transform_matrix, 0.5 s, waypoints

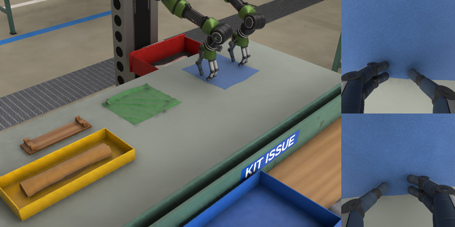R 522 -118 817, 0 0 -100, 100 -4 0, 33, tips 0 -26 146, 12 25 146, -12 25 146. L 531 108 818, 0 0 -100, -100 4 0, 33, tips 0 26 146, 12 -25 147, -12 -24 147. Base. Camera 1636 -1458 1724, -59 59 -54, 70 71 2
right matrix: 0.035 0.999 -0.003 0.522 0.999 -0.035 -0.003 -0.118 -0.003 -0.003 -1.000 0.817; gripper: 0.033; thumb: 0.000 -0.026 0.146; index: 0.012 0.025 0.146; middle: -0.012 0.025 0.146
left matrix: -0.038 -0.999 -0.003 0.531 -0.999 0.038 0.000 0.108 0.000 0.003 -1.000 0.818; gripper: 0.033; thumb: 0.000 0.026 0.146; index: 0.012 -0.025 0.147; middle: -0.012 -0.024 0.147
base: 0.000 0.000 0.000

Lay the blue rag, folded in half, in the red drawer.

right matrix: 0.038 0.999 -0.004 0.521 0.999 -0.038 0.001 -0.118 0.001 -0.004 -1.000 0.817; thumb: 0.000 -0.025 0.146; middle: -0.012 0.025 0.147
left matrix: -0.042 -0.999 -0.008 0.530 -0.999 0.042 0.000 0.108 0.001 0.008 -1.000 0.817; middle: -0.012 -0.025 0.147
